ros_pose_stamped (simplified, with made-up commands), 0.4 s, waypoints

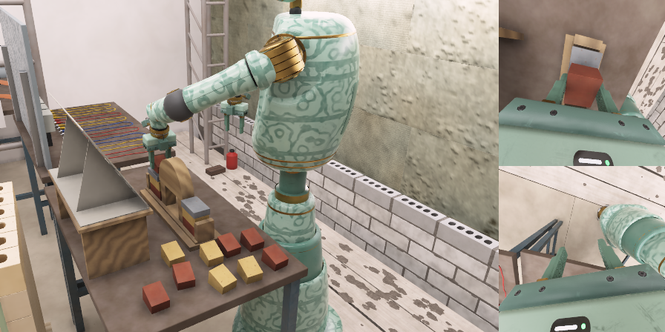R 296 -332 181, -1 0 -100, -96 27 1, 59. L 493 30 152, 9 -10 -99, -71 -70 0, 50. Base. Camera -108 1388 800, 17 -90 -41, -98 -20 2
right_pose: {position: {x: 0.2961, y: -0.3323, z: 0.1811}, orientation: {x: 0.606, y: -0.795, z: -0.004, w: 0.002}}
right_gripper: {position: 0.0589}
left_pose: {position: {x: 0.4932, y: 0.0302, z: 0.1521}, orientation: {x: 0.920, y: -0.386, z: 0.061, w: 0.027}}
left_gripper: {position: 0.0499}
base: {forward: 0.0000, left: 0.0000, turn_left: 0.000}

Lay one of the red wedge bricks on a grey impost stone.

right_pose: {position: {x: 0.2959, y: -0.3320, z: 0.1812}, orientation: {x: 0.606, y: -0.795, z: -0.004, w: 0.002}}
left_pose: {position: {x: 0.4911, y: 0.0333, z: 0.1452}, orientation: {x: 0.920, y: -0.386, z: 0.058, w: 0.023}}
left_gripper: {position: 0.0431}
base: {forward: 0.0000, left: 0.0001, turn_left: 0.000}
